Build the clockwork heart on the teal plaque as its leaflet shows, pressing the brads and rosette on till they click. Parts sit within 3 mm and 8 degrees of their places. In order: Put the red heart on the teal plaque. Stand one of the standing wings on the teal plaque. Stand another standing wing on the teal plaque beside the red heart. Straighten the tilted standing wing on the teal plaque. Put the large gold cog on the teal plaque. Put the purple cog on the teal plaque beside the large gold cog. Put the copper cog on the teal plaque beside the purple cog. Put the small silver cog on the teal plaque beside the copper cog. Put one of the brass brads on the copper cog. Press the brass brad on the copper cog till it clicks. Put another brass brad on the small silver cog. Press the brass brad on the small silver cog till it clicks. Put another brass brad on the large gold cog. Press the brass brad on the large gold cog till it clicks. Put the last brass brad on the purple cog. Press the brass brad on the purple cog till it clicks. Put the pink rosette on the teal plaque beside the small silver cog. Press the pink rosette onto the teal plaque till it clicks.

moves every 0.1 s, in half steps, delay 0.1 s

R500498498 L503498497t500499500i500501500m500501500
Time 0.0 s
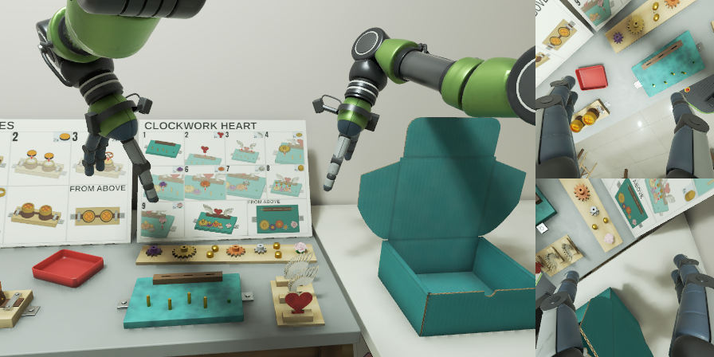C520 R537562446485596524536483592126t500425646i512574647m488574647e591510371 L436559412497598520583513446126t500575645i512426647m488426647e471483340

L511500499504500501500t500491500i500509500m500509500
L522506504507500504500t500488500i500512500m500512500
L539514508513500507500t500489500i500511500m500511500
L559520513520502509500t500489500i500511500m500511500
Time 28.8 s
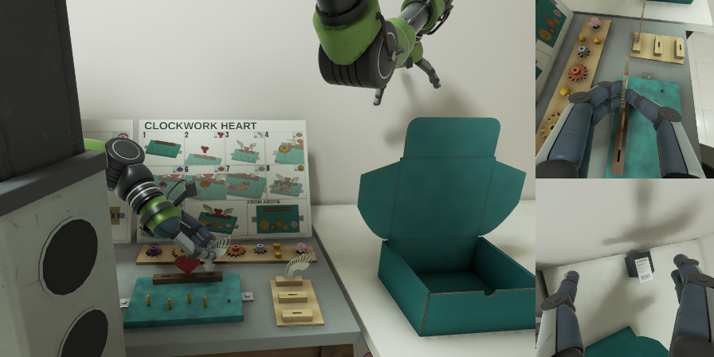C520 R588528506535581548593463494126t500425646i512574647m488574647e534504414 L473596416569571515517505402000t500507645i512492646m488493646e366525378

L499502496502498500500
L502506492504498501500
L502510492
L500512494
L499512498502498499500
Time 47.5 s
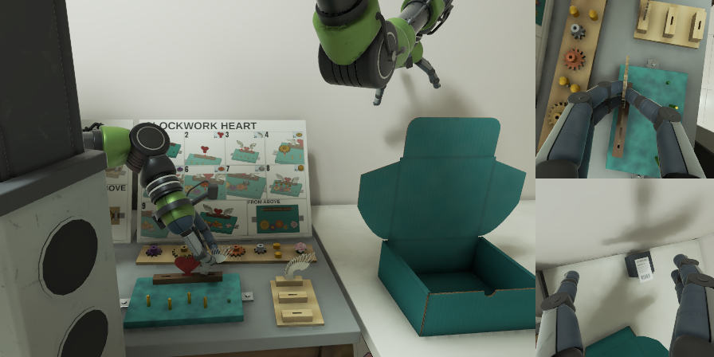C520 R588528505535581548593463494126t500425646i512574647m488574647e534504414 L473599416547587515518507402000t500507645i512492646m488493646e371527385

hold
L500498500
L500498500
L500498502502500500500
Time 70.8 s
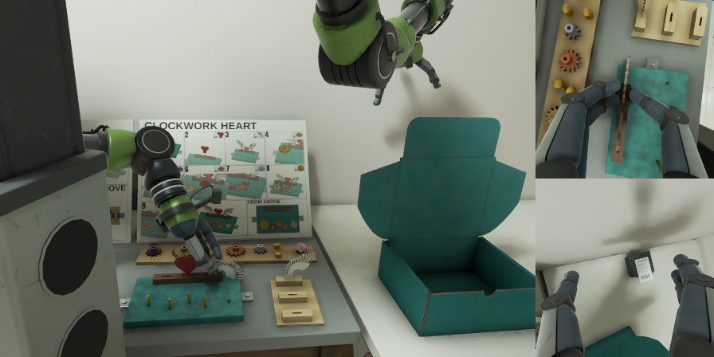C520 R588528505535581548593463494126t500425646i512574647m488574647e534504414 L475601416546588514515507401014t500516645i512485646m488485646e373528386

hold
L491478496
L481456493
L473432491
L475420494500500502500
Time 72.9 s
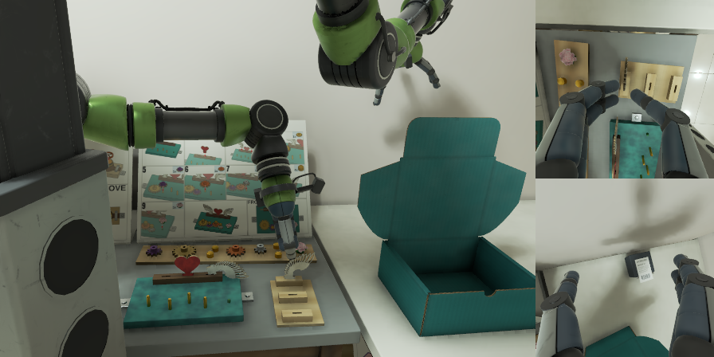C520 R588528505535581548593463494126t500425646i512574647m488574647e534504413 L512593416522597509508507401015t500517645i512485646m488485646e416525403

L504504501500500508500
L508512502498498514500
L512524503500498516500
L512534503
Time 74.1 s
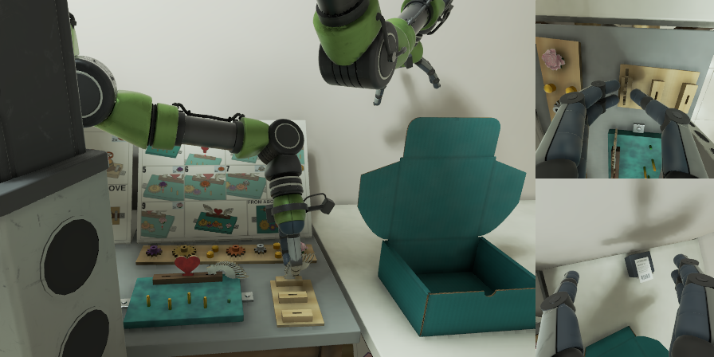C520 R588528505535581548593463494126t500425646i512574647m488574647e534504413 L514602417513599509508508401013t500515645i512486646m488486646e426521406

Lt500496500i500504500m500504500
Lt500496500i500504500m500504500
Lm500504500
Lt500496500i500504500m500504500
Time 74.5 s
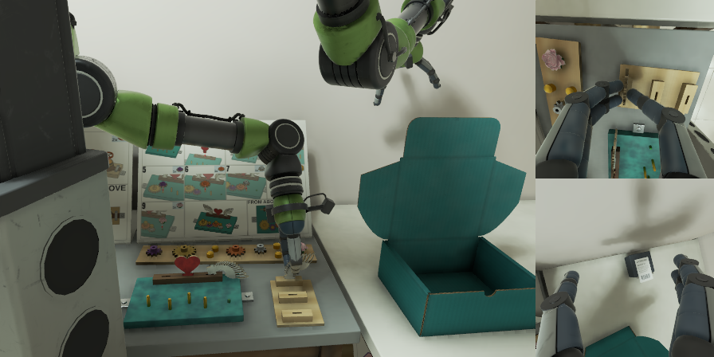C520 R588528505535581548593463494126t500425646i512574647m488574647e534504413 L514602417513599509508508401003t500511645i512490646m488490646e426521406

Lt500496500i500504500m500505500
Lt500501500i500504500m500501500
Lt500497499i500502499m500503499
Lt500489495i500507497m500508496
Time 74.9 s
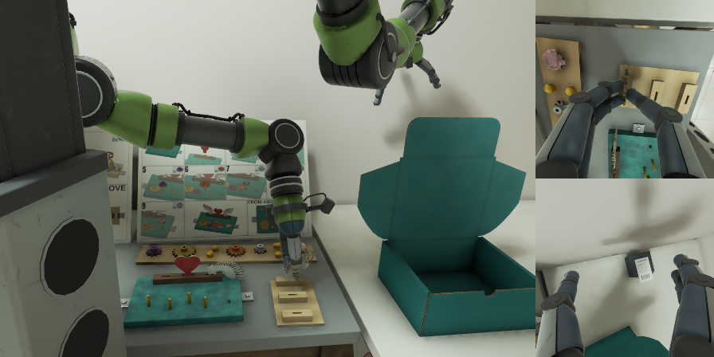C520 R588528505535581548593463494126t500425646i512574647m488574647e534504413 L514602417513599509508508401001t500510646i512492647m488492647e426521406

Lt500482491i500511494m500513494
Lt500482490i500513494m500514493
Lt500482491i500514494m500515493
Li500514494
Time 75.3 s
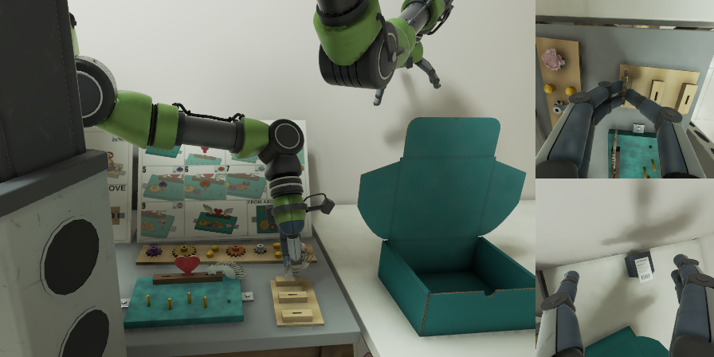C520 R588528506535581548593463494126t500425646i512574647m488574647e534504413 L514602417513599509508508401000t500507644i512493646m488493646e426521406

Lt500483492
Li500514493
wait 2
L496476499
L495452497502506499500
L485438494508524492500
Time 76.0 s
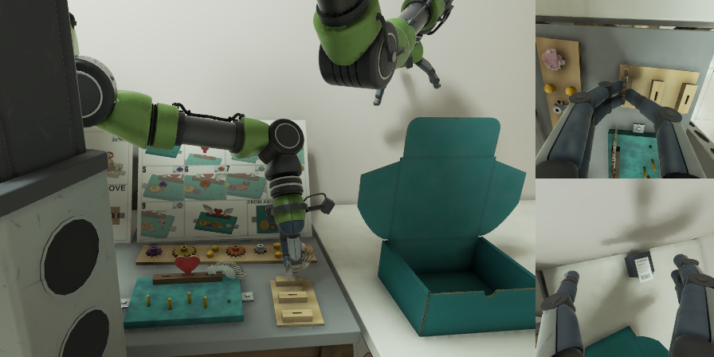C520 R588528505535581548593463494126t500425646i512574647m488574647e534504413 L514602417513599509508508401000t500507645i512493646m488493646e426521406

L471440486516542486500
L459454483521560481500
L452468479524568477500
L448480478526574478500
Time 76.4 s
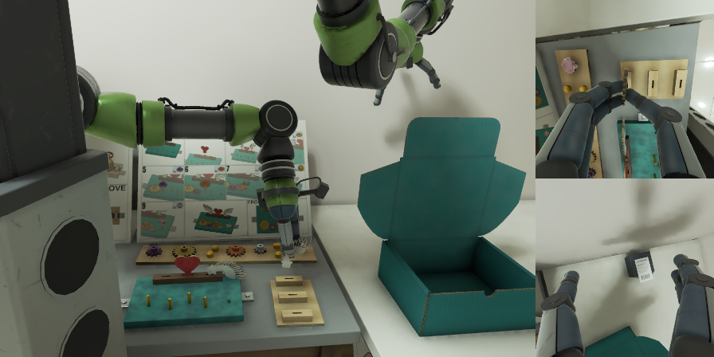C520 R588528506535581548593463494126t500425646i512574647m488574647e534504413 L511593416522597512490514402000t500507645i512493646m488493646e418524403

L448486476526576480500
L447490474525578482500
L447490474525578484500
L442490475524578486500
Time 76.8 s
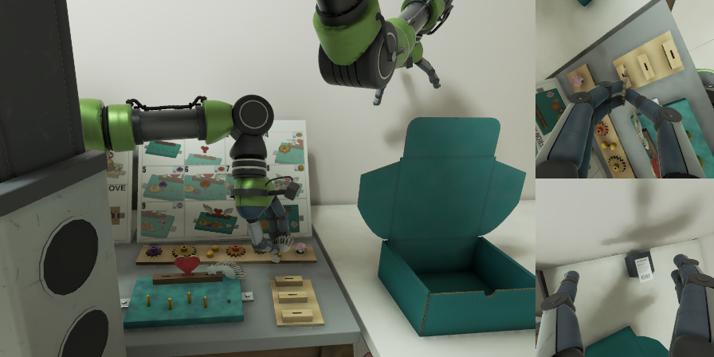C520 R588528505535581548593463494126t500425646i512574647m488574647e534504413 L504590413539591513455531416000t500507645i512493646m488493646e407527399

L442490475524578486500
L440490476523580489500
L438492478523580491500
L435494481522580495500
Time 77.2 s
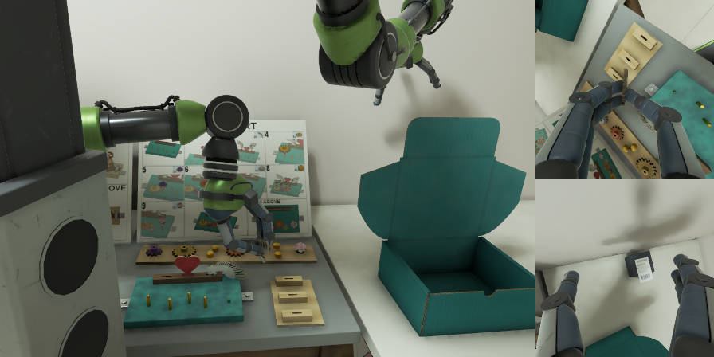C520 R588528505535581548593463494126t500425646i512574647m488574647e534504413 L495588409550586505428545447000t500507645i512493646m488493646e396529396

L430496484521580497500
L425498485519582499500
L421500486518582503500
L416504489515582504500
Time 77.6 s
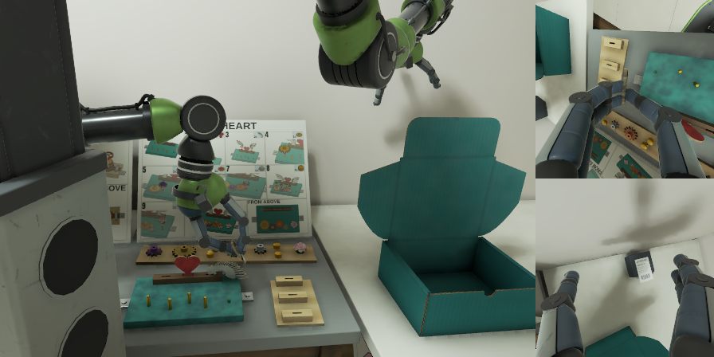C520 R588528505535581548593463494126t500425646i512574647m488574647e534504414 L485587406552585492415551489000t500507645i512493646m488493646e387529394

L414506490514582508500
L411508494512582511500
L412508496511582513500
L417506501510582517500
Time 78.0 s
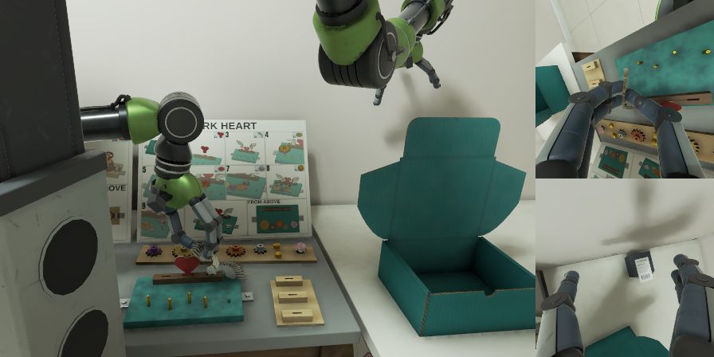C520 R588528505535581548593463494126t500425646i512574647m488574647e534504414 L472588404542588478418547531000t500507645i512493646m488493646e378529392

L422506505512582519500
L431504511512580524500
L440502518516578527500
L453498523519576532500
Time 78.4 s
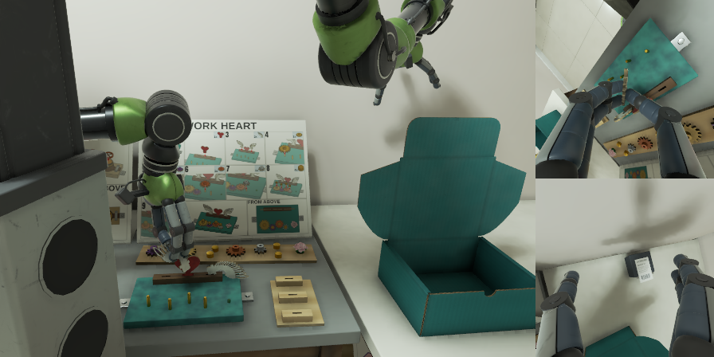C520 R588528505535581548593463494126t500425646i512574647m488574647e534504414 L459590405521593468436537567000t500507645i512493646m488493646e374528391

L466496528521574532500
L481500532522570535500
L492510533522566535500
L499526527520550528500
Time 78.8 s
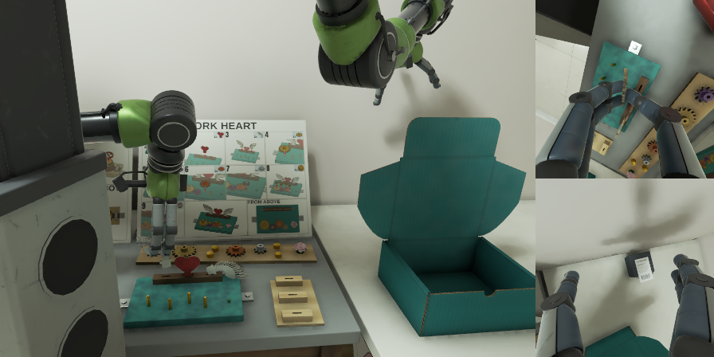C520 R588528506535581548593463494126t500425646i512574647m488574647e534504414 L452590409493597475465520591000t500507645i512493646m488493646e377528392

L500540516515534520500
L500536508510518511500
hold
hold
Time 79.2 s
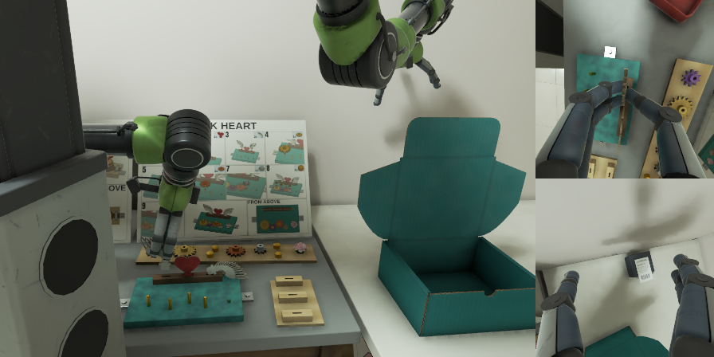C520 R588528505535581548593463494126t500425646i512574647m488574647e534504414 L452595413475596488485508598000t500507645i512493646m488493646e383529394

hold
hold
hold
L496504499497500497500
L496510499493500496500
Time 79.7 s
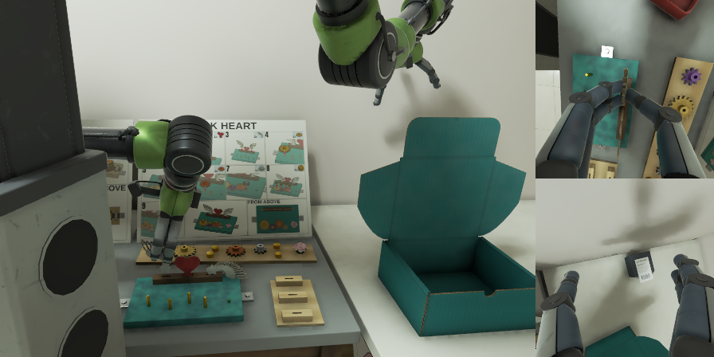C520 R588528505535581548593463494126t500425646i512574647m488574647e534504414 L452596414475596489486507599000t500507645i512493646m488493646e383529394

L496514501493500496500
L498514500
L498514500
L498514500
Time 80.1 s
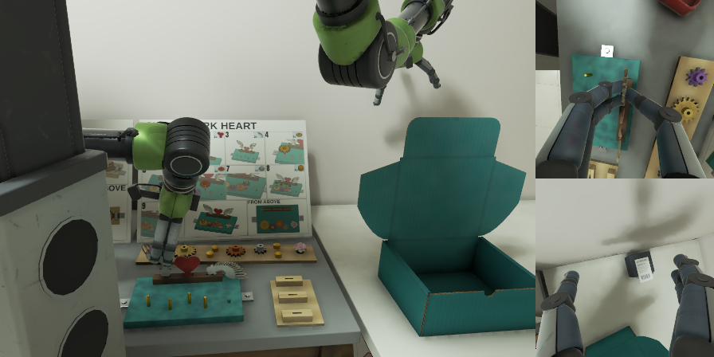C520 R588528505535581548593463494126t500425646i512574647m488574647e534504414 L452598414476596486486511598000t500507645i512493646m488493646e382529393

L498514500
L498514500
L499510498
hold
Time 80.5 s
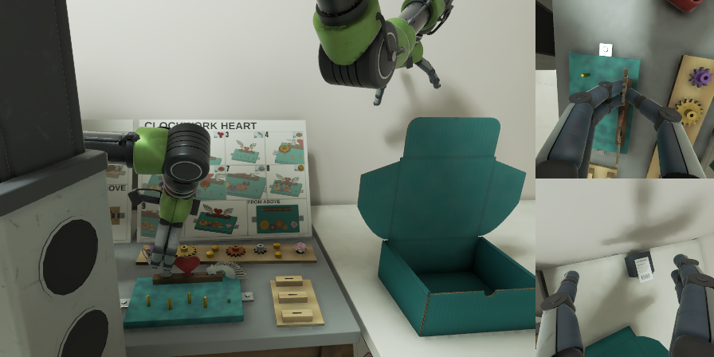C520 R588528505535581548593463494126t500425646i512574647m488574647e534504414 L452600414476596486486511598000t500507645i512493646m488493646e383529394

hold
hold
L498500500
L500500500
L502504500
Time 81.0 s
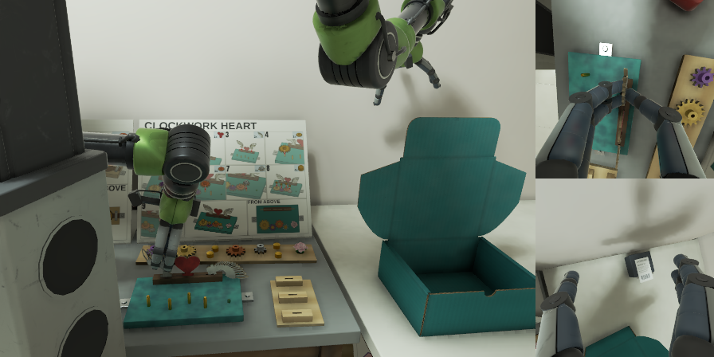C520 R588528505535581548593463494126t500425646i512574647m488574647e534504414 L452600414476596486486511598000t500507645i512493646m488493646e383529394

L500506500
hold
Lt500488494i500511495m500512495
Lt500496498i500504498m500504498
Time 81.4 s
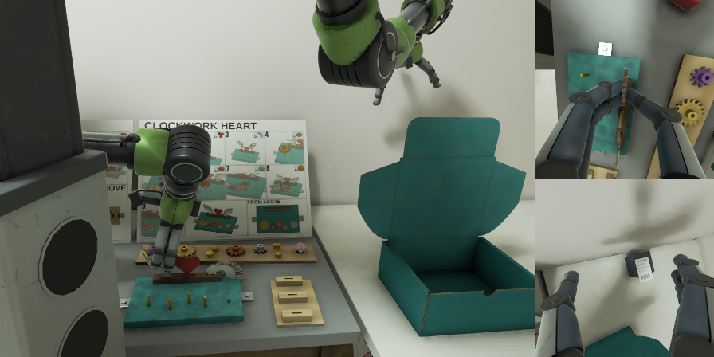C520 R588528505535581548593463494126t500425646i512574647m488574647e534504414 L452601414476596486486511598000t500507645i512493646m488493646e383529394

Lt500501500i500499500m500499500
Lt500502500i500498500m500498500
Lt500503500i500497500m500497500
L499502498t500504500i500496500m500496500
Lt500507500i500494500m500493500
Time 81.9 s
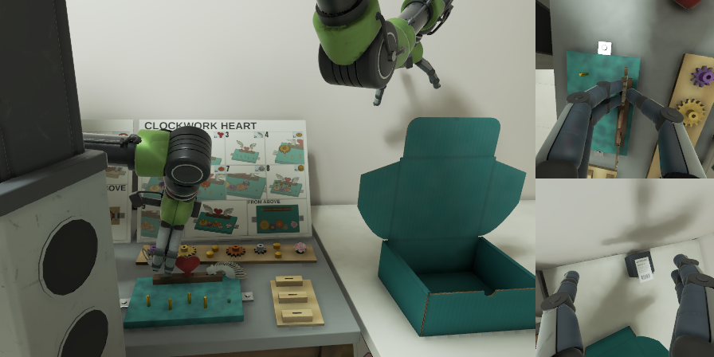C520 R588528506535581548593463494126t500425646i512574647m488574647e534504414 L452601414476596486486511598002t500510645i512491646m488491647e383529394

Lm500495500
hold
Lt500501501
hold
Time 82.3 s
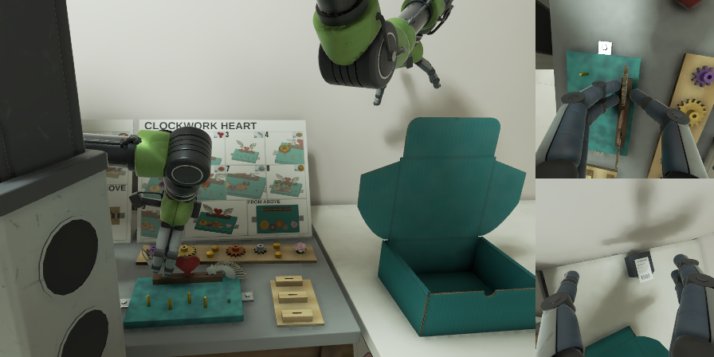C520 R588528505535581548593463494126t500425646i512574647m488574647e534504413 L452601414476596486486511598014t500516645i512485646m488485647e383529394

hold
L502476500
L507454504
L514432508501496496500
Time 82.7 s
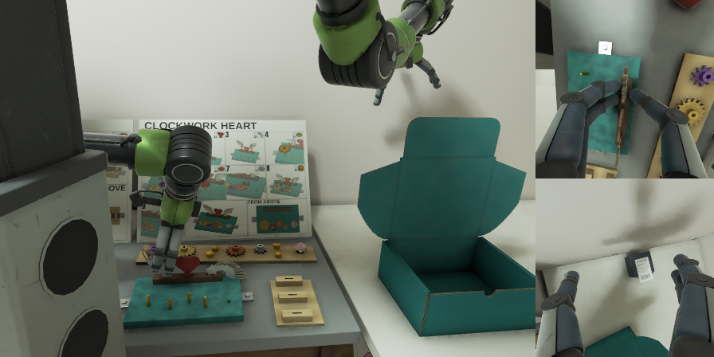C520 R588528506535581548593463494126t500425646i512574647m488574647e534504414 L453599414477596486486511598014t500516646i512485646m488485647e383529394

L520422509500490492500
L531426508501472480500
L542436507502456468500
L546452506505440458500
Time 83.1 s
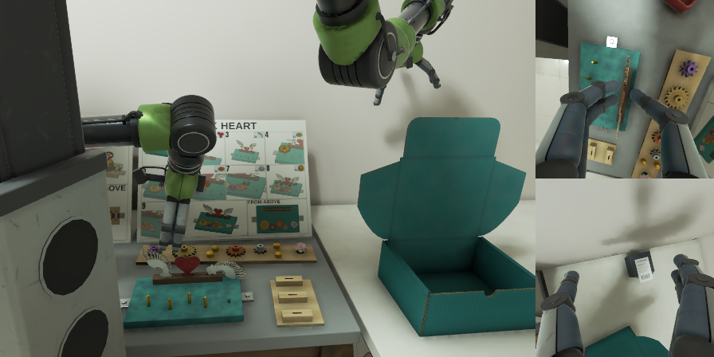C520 R588528505535581548593463494126t500425646i512574647m488574647e534504414 L458587416487598484476512596014t500516646i512485646m488485647e384529393

L546466506503432455500
L544478505501428455500
L542486505497426456500
L538492504494424459500
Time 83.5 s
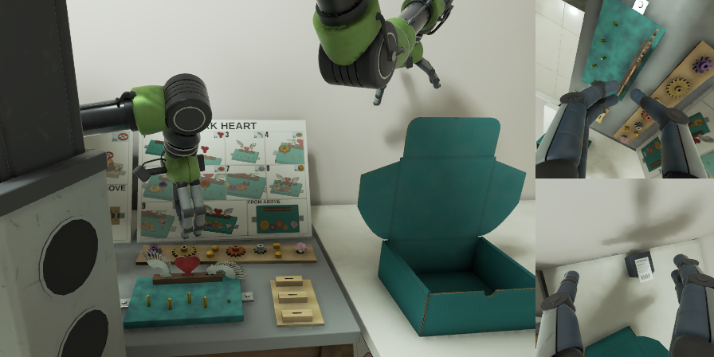C520 R588528505535581548593463494126t500425646i512574647m488574647e534504414 L465583416514598486449519584014t500516646i512485646m488485647e382529393

L535496501491422465500
L531500500488420468500
L527504499487418472500
L524508496484418475500
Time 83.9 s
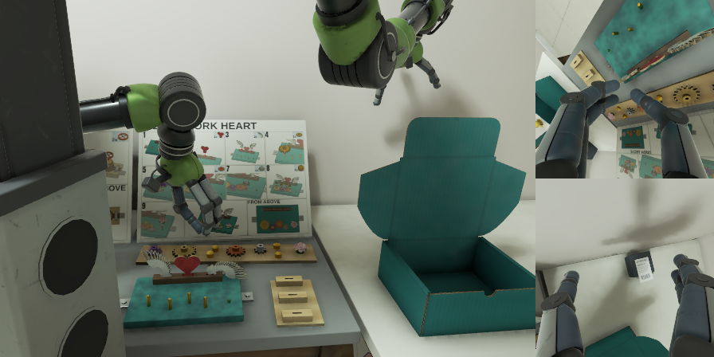C520 R588528505535581548593463494126t500425646i512574647m488574647e534504414 L472583417538592492424536555014t500516646i512485646m488485647e380529392

L522510495481418479500
L520512495480418480500
L519512497477418484500
L517510496479418486500
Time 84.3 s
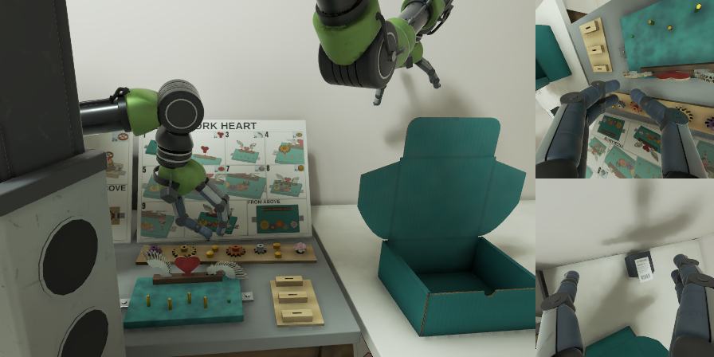C520 R588528505535581548593463494126t500425646i512574647m488574647e534504414 L476584417550587503414549513014t500516646i512485646m488485647e379529392

L517508498478422488500
L515504500482434489500
L511502499486450492500
L506500500491468496500
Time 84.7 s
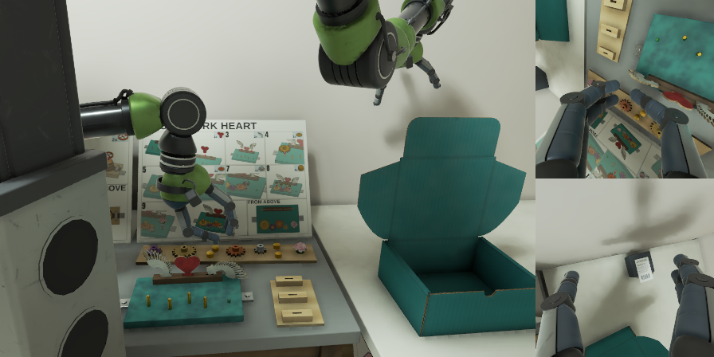C520 R588528505535581548593463494126t500425646i512574647m488574647e534504414 L479585417552584515420554472014t500516646i512485646m488485647e380529392

L500500498495484497500
hold
hold
hold
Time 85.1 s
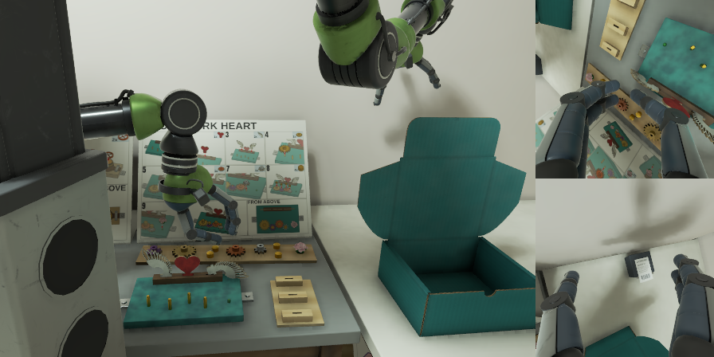C520 R588528505535581548593463494126t500425646i512574647m488574647e534504414 L480586417551584517424554463014t500516646i512485646m488485647e380529392

L502502499495490503500
L506506500492476506500
L511510499485458511500
L513514497482446514500t500502500i500498500m500498500
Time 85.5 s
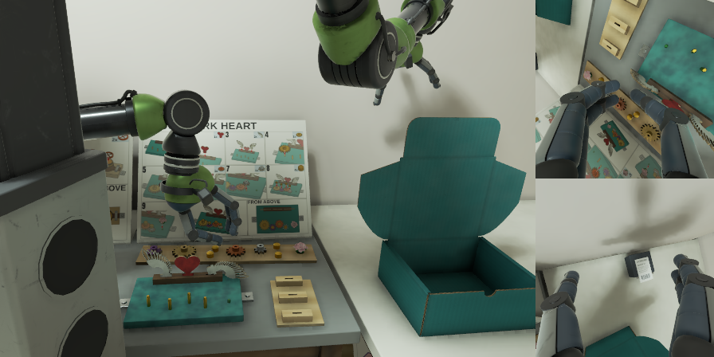C520 R588528505535581548593463494126t500425646i512574647m488574647e534504414 L480586417549585519426552456014t500516646i512485646m488485647e382529392

L515514498479436517500
L517514498480430522500
L515512498480428522500
L515510500482426522500
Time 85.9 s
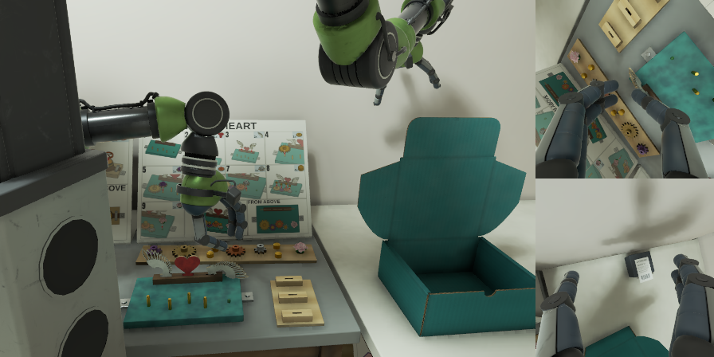C520 R588528505535581548593463494126t500425646i512574647m488574647e534504414 L483589417532592524443539428018t500518646i512483646m488483647e389529394

L512510501482426520500
L514510502484426521500
L512512501483428525500
L515514500484430531500
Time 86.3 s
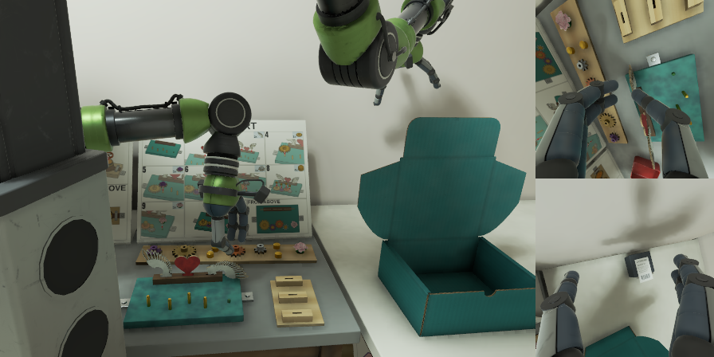C520 R588528505535581548593463494126t500425646i512574647m488574647e534504413 L485591417511597524473526407018t500518646i512483646m488483647e399529397

L516512500481438541500
L518510501481446551500
L518504503481460557500
L514500502481472559500
